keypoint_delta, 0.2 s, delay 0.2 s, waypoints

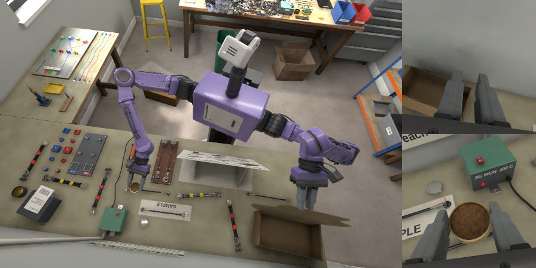R -276 958 212, -23 57 -79, -96 0 28, 52. L 370 618 82, -1 60 -80, -100 0 1, 20. Base. Camera 1057, 5 88 47, 100 -6 0

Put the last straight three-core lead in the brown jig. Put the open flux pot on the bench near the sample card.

R463531455524500507539500481 L500500499 B500500500
